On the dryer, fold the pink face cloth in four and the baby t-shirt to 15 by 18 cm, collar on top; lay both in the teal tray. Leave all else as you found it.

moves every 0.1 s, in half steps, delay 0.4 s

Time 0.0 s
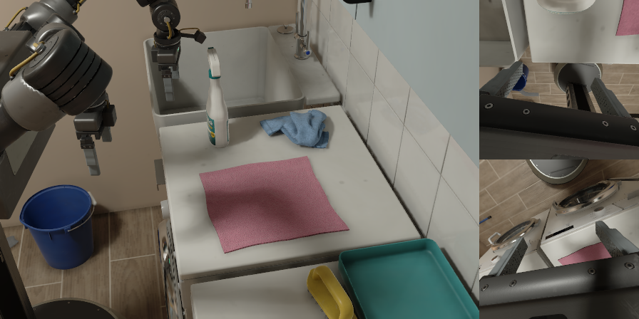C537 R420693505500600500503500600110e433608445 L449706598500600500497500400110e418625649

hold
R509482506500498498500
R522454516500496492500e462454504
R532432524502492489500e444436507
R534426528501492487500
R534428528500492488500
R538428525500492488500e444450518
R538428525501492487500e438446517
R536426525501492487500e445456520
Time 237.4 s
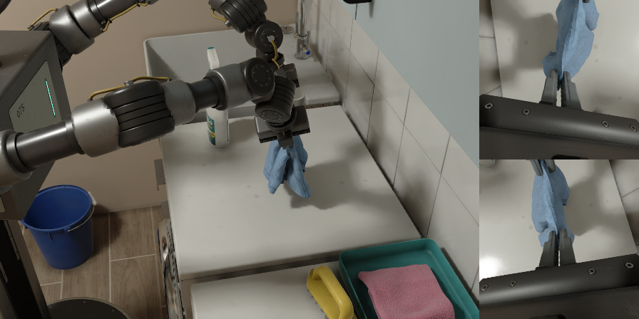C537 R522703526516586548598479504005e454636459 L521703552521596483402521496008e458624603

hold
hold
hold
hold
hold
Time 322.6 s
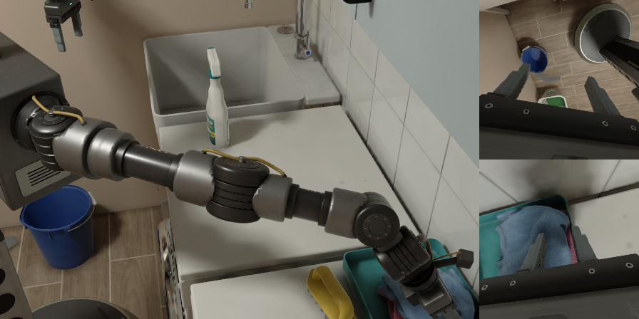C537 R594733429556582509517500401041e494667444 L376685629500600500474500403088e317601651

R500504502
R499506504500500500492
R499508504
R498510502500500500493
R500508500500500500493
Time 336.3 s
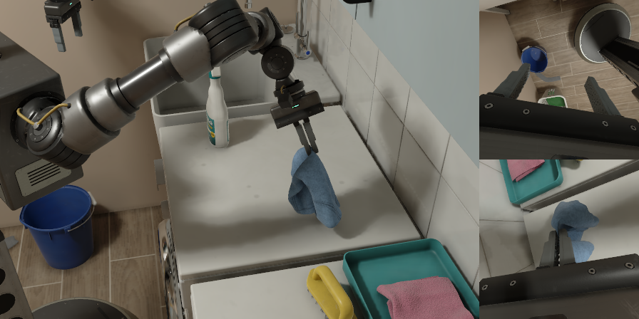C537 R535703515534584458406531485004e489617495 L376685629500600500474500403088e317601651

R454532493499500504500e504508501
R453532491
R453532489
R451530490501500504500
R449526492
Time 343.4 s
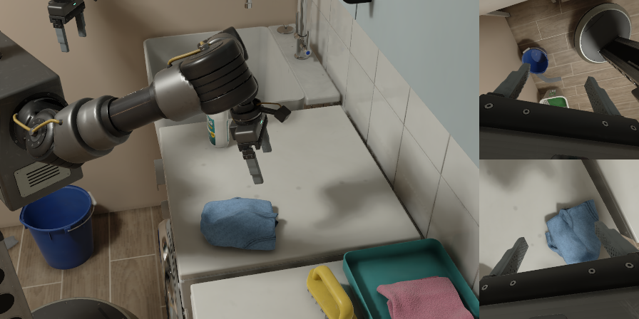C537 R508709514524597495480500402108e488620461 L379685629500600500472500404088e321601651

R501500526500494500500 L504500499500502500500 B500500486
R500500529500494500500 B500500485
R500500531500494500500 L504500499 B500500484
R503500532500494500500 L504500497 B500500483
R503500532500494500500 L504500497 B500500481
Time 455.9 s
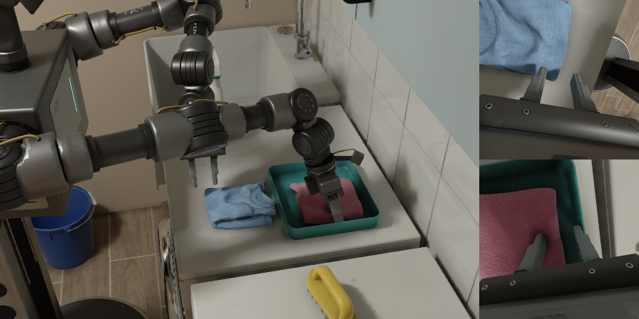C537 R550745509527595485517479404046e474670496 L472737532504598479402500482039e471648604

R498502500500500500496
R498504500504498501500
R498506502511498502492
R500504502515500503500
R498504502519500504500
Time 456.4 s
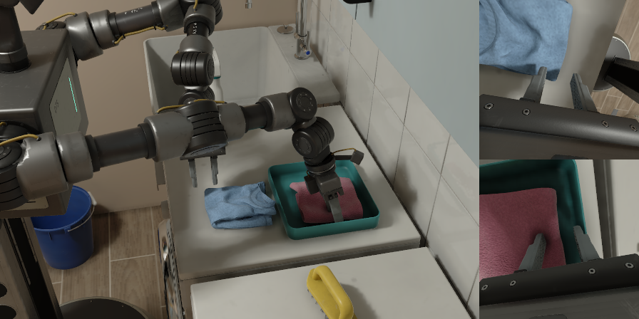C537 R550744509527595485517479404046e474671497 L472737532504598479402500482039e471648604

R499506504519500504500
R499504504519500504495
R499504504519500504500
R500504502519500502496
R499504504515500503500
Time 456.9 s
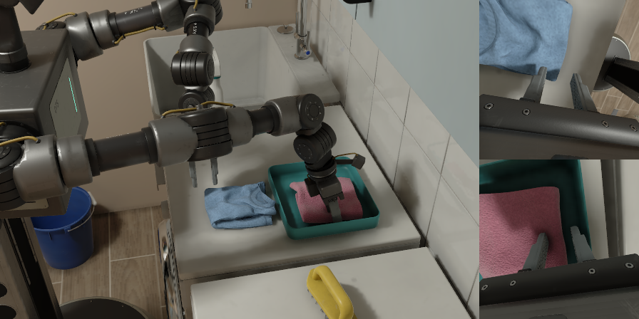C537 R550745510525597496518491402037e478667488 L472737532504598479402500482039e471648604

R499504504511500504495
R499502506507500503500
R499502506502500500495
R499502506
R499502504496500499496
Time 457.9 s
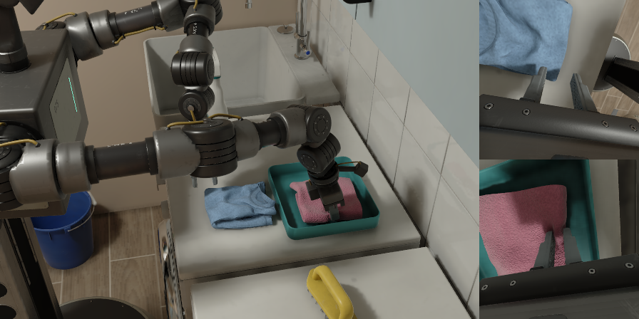C537 R550746513523597511518507402015e481667476 L472737532504598479402500482039e471648604

hold
hold
hold
hold
hold
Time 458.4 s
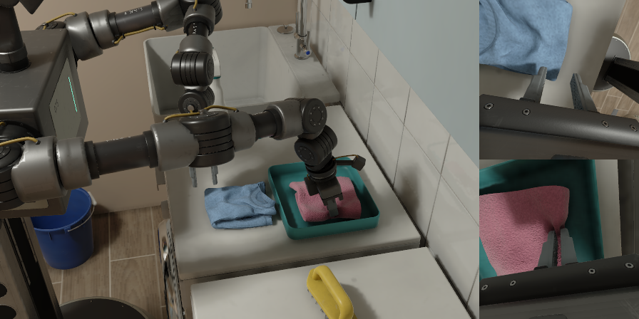C537 R549746514524597504518500402007e479667483 L472737532504598479402500482039e471648604

R500492502
R498480502
R497468507
R498458509
R496454511
R497456513
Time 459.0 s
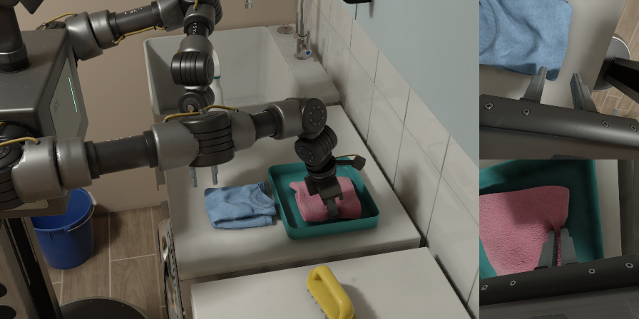C537 R549745514524597504518500402007e479667483 L472737532504598479402500482039e471648604

R495456515
R496458519
R495458524e486474530
R493460524e485474528
R493462526e486472523
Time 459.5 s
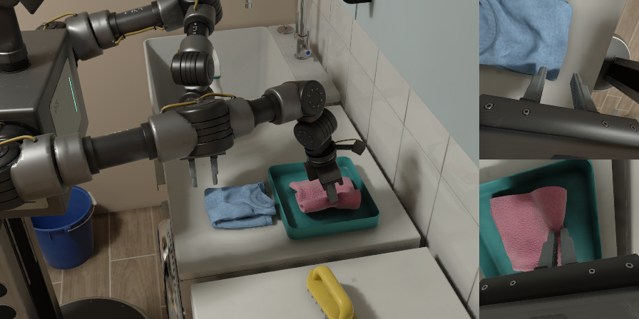C537 R549735517524597504518500402007e479660485 L472737532504598479402500482039e471648604

R493464526e484480530
R494464528e481482535
R494466530e482484532
R492468532e482484530
R491470535e480484531
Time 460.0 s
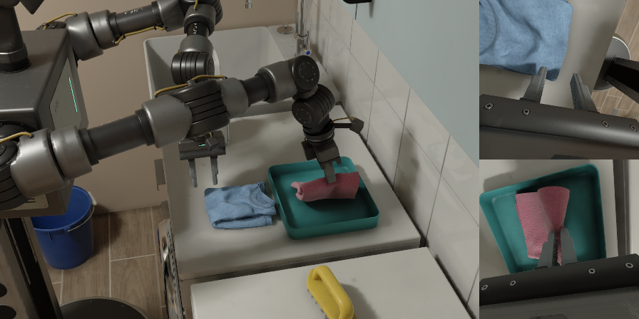C537 R548725522524597504518500402007e476654491 L472737532504598479402500482039e471648604

R493468534e481484528
R493470534e483486526
R493470534e484482522
R492470532e487478515
R494480520e491480506
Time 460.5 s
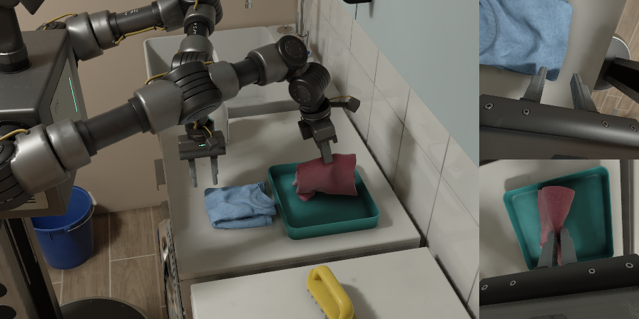C537 R546716530524597504518500402007e471650500 L472737532504598479402500482039e471648604

R496490509
hold
hold
hold
hold
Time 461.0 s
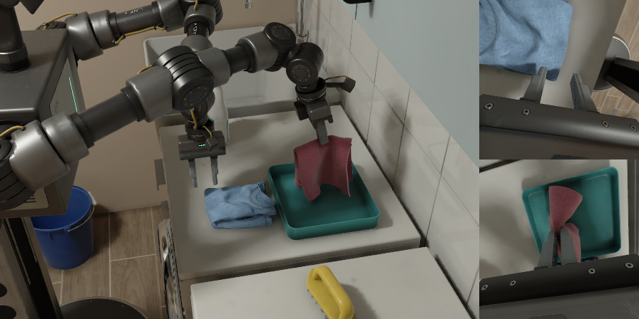C537 R544709538524597504518499402007e467645505 L472737532504598479402500482039e471648604

hold
hold
hold
hold
hold
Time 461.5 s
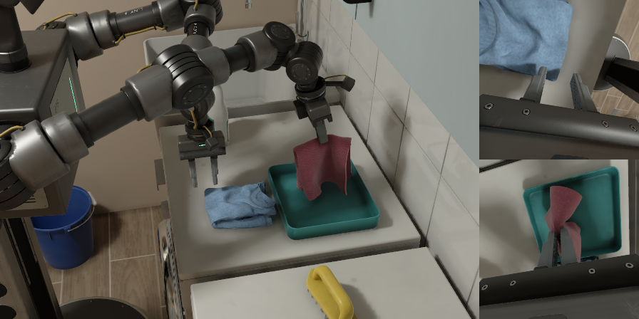C537 R544709539524597504518500402007e467645504 L472737532504598479402500482039e471648604

hold
hold
hold
hold
hold
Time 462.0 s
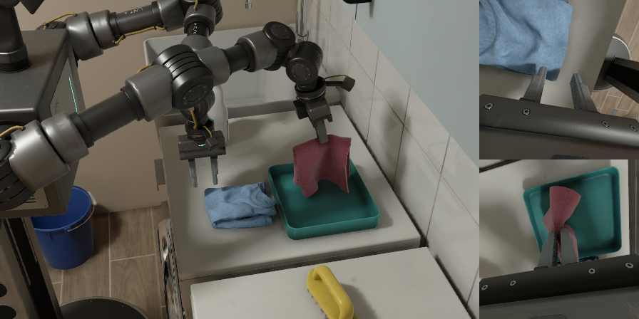C537 R544709539524597504518500402007e467645504 L472737532504598479402500482039e471648604

hold
hold
hold
hold
hold
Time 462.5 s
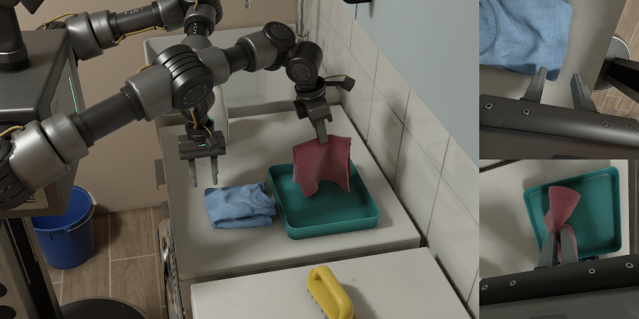C537 R544709539524597504518500402007e467645504 L472737532504598479402500482039e471648604

hold
hold
hold
hold
hold
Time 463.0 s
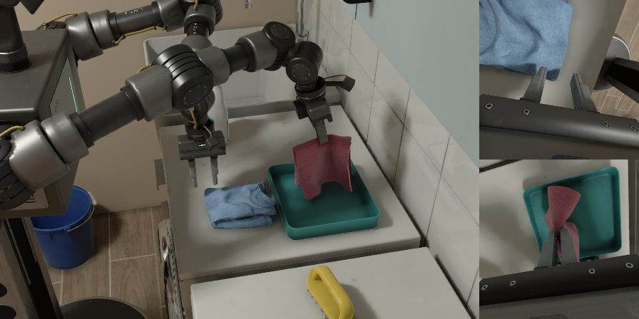C537 R544709539524597504518500402007e467645504 L472737532504598479402500482039e471648604

hold
hold
hold
hold
hold
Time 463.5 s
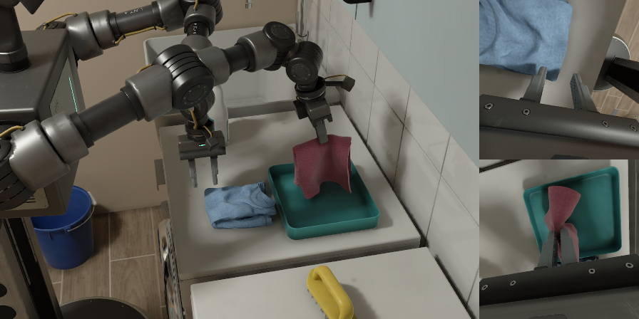C537 R544709539524597504518500402007e467645505 L472737532504598479402500482039e471648604

hold
hold
hold
hold
hold
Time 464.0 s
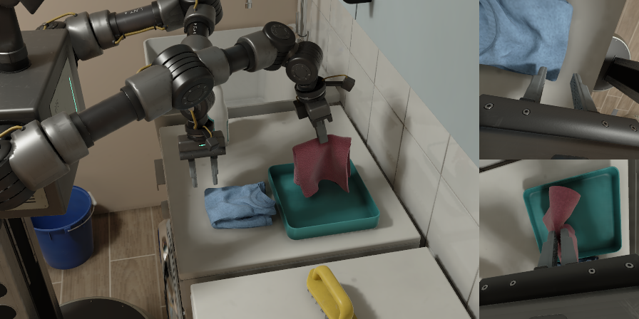C537 R544709539524597504518500402007e467645505 L472737532504598479402500482039e471648604

hold
hold
hold
hold
hold
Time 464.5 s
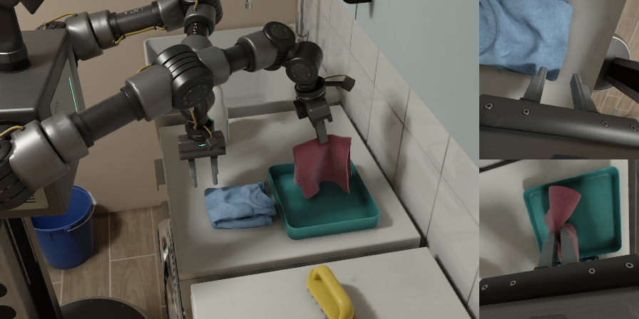C537 R544709539524597504518500402007e467645505 L472737532504598479402500482039e471648604

hold
R498492498502500502500
R495486497
R495480495504500501500
R495480497506500501500
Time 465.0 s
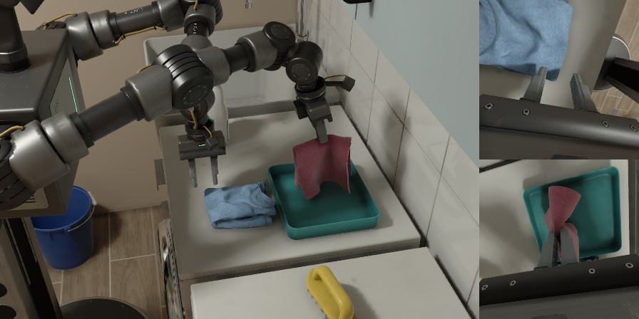C537 R544709539524597504518500402007e467645505 L472737532504598479402500482039e471648604

R496478499508500500500
R492478502509500502500
R493478504507500503500
R491480508507500503500
R492482512509500502500
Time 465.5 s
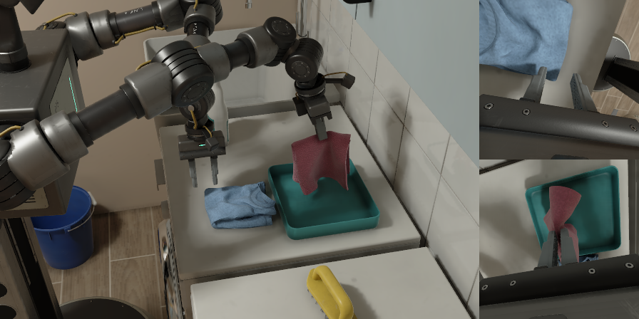C537 R543706538523597507518503402007e468641502 L472737532504598479402500482039e471648604

R492484512509500502500
R494486511506500501500
R496490511506500501500
R497494507
R498498502
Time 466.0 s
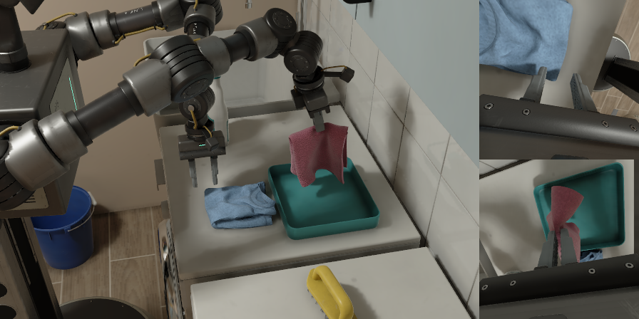C537 R541700540522597514518510402007e468636498 L472737532504598479402500482039e471648604

hold
hold
hold
hold
hold
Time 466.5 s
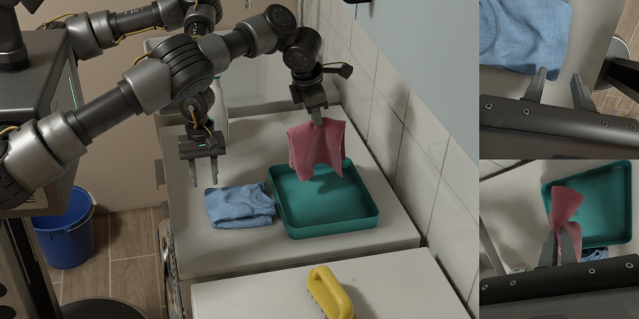C537 R540698542521596518518514403007e468635496 L472737532504598479402500482039e471648604

hold
hold
hold
hold
hold
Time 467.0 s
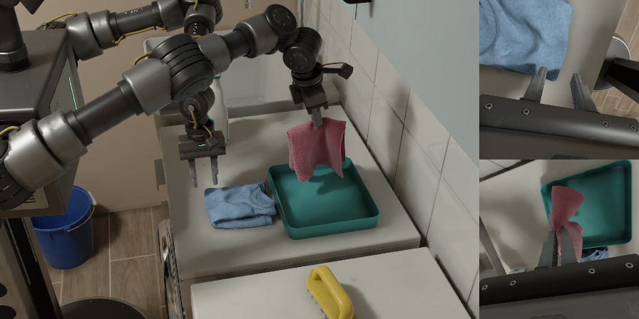C537 R540698542521596518518514403007e468635496 L472737532504598479402500482039e471648604

hold
hold
hold
hold
hold
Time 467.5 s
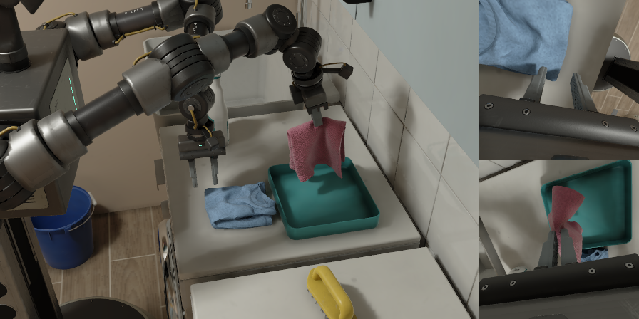C537 R540698542521596518518514403007e468635496 L472737532504598479402500482039e471648604

hold
hold
hold
hold
hold
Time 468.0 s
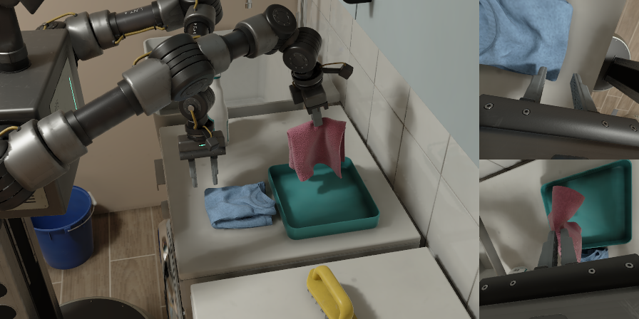C537 R540698542521596518518514403007e468635496 L472737532504598479402500482039e471648604

hold
hold
hold
hold
hold
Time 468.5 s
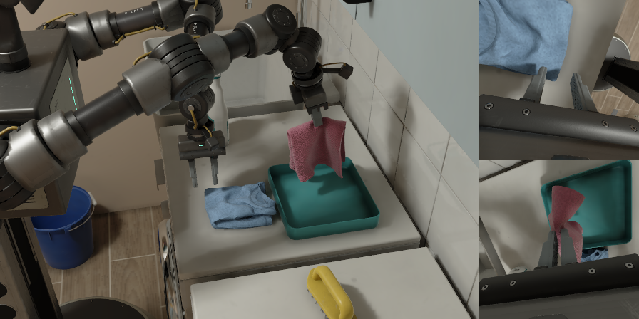C537 R540698542521596518518514403007e468635496 L472737532504598479402500482039e471648604

hold
hold
hold
hold
hold
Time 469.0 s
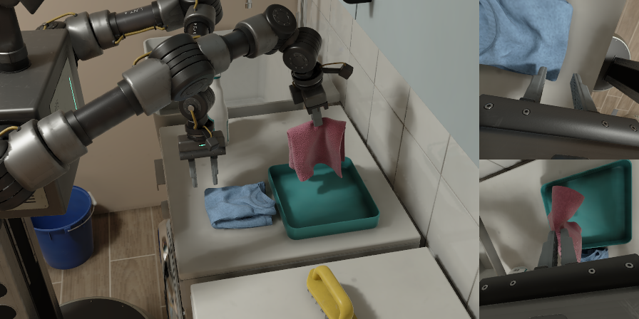C537 R540698542521596518518514403007e468635496 L472737532504598479402500482039e471648604

hold
hold
hold
hold
hold
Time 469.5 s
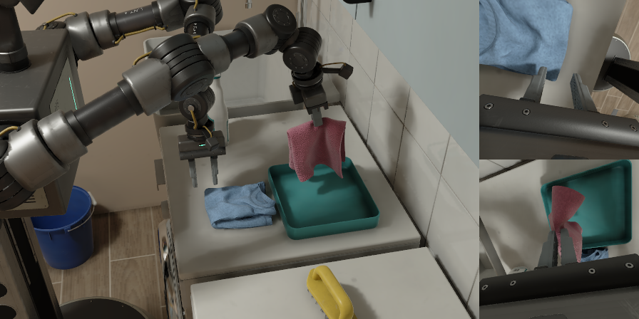C537 R540698542521596518518514403007e468635496 L472737532504598479402500482039e471648604

hold
hold
hold
hold
hold
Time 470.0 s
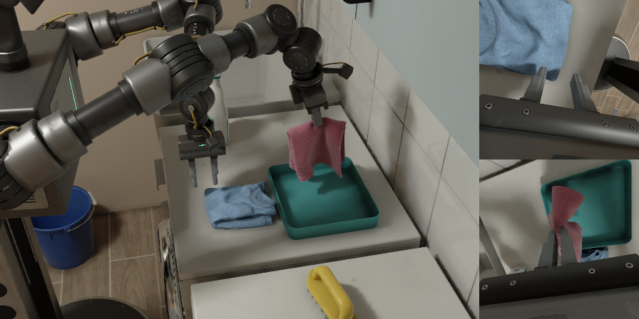C537 R540698542521596518518514403007e468635496 L472737532504598479402500482039e471648604

hold
hold
hold
hold
hold
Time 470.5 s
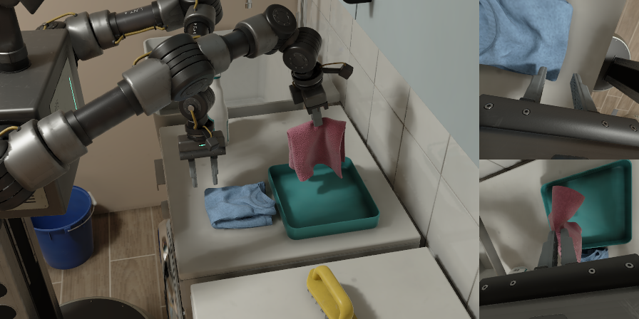C537 R540698542521596518518514403007e468635496 L472737532504598479402500482039e471648604

R496496509502500500500
R493494518504500499500
R491492526506500501500
R488490533508500500500
R487490535510500500500
R489490535510500500500
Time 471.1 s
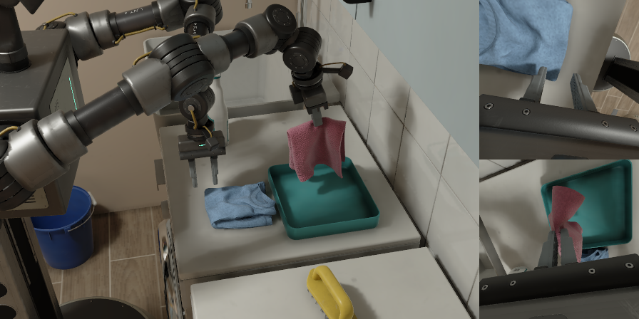C537 R540698542521596518518515403007e468635496 L472737532504598479402500482039e471648604

R490492533511500502500
R489494535511500502500
R489496535510500500500
R489496535510500500500
R491498535510500500500
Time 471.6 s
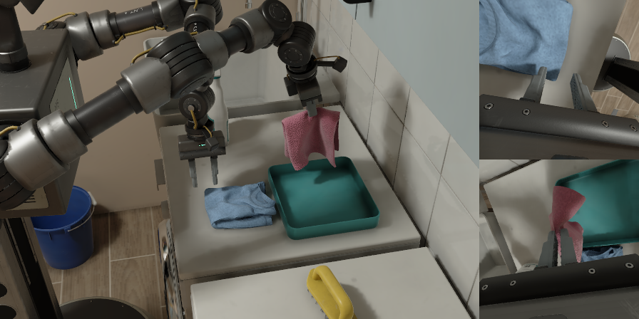C537 R538696550521595525518521404007e468634497 L472737532504598479402500482039e471648604

R491498535508500500500
R489500537508500500500
R488502539508500500500
R490502539508500500500
R493502534508500500500
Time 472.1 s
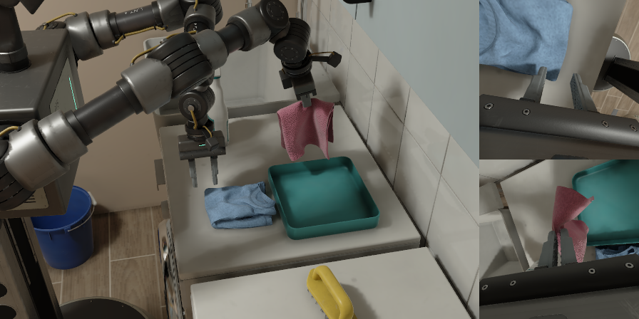C537 R535695559521592533517530406007e468635498 L472737532504598479402500482039e471648604

R494502528510500500500
R494502522508500500500
R497504513506500501500
R497510507
R498516502
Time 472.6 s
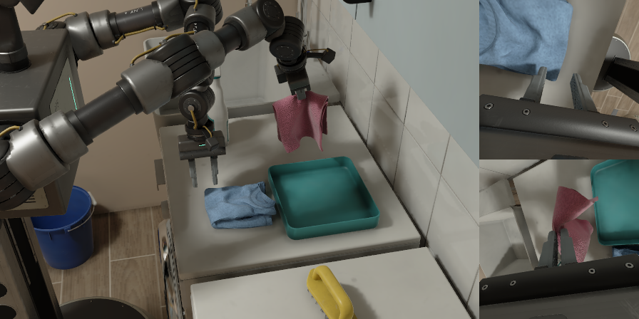C537 R533696569520590539517536408007e467638502 L472737532504598479402500482039e471648604

R500522502502500500500
R500526502
R500526500
R498524498
R500520498498500500500
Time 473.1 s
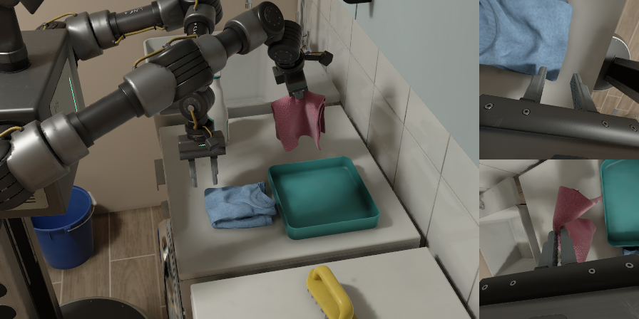C537 R532698572520588543517540410007e468639501 L472737532504598479402500482039e471648604

R502518491496500501500
R503516485496500499500
R508512478496500499500
R508510472496498501500
R510512467496498501500
